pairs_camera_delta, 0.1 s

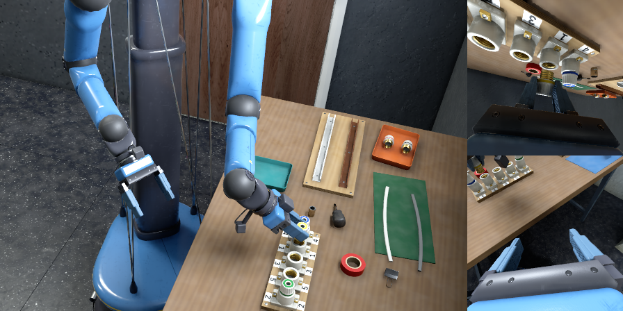R -208 127 1535, 47 88 0, -70 38 -60, 94. L 168 187 1481, 70 53 48, -6 -62 78, 33. Base. Camera 1959, 8 -77 -63

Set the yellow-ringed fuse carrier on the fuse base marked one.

R: position x=+0 y=+0 z=+0 | L: position x=-1 y=+4 z=+4 rotation rx=-0.1 ry=+0.0 rz=+0.2 grip=-33 | base forward=+0 left=+0 turn_left=+0.0
